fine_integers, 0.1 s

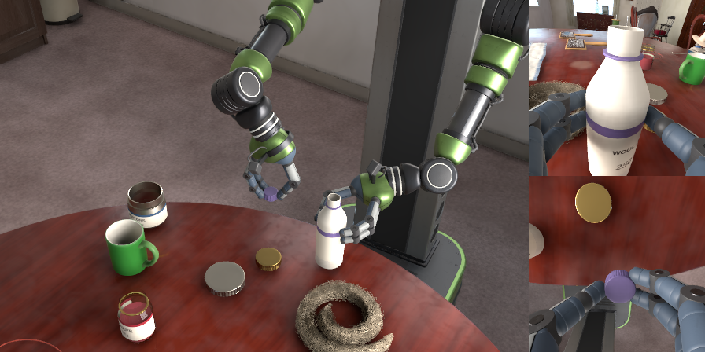R 496 -101 113, -1 0 -100, 16 -99 0, 21, tips 0 -18 145, 12 20 146, -12 19 146. L 512 46 104, 93 -30 -21, -31 -95 0, 49, tips 0 32 145, 12 -34 147, -12 -34 147. Camera 1340 385 950, -66 -40 -63, -51 86 0
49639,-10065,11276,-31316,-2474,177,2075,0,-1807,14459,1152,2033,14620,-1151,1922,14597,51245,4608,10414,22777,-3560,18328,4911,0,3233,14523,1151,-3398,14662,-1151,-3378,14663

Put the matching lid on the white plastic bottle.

51023,-4179,16992,-30174,-8663,376,595,0,-727,14072,1152,1039,14327,-1152,1052,14303,51370,5201,9620,22787,-3537,18344,3432,0,1965,14285,1151,-2257,14472,-1151,-2235,14471
